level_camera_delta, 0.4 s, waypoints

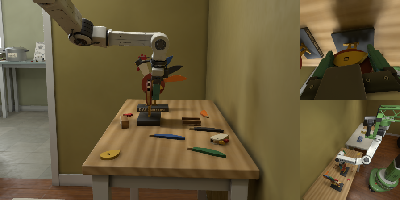R 29 245 1415, -6 98 18, -6 18 -98, 85. Base. Camera 1175, 0 19 98, 100 0 0

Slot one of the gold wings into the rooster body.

R495500500500500500491 B500500500
